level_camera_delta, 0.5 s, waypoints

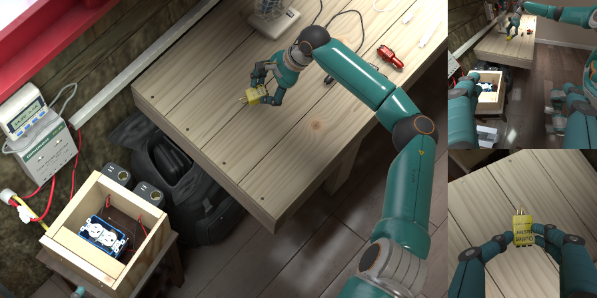R 71 1591 883, -46 89 -3, -27 -11 96, 27, tips 0 -21 144, 12 21 145, -12 25 147. L -226 1357 281, 52 50 70, 81 -3 -58, 126, tips 0 75 145, 12 -74 147, -12 -74 147. Camera 2287, -1 91 42, 100 1 0

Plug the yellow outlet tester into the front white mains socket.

R498491491504495499485t500532483i500475490m500470488 L500500500
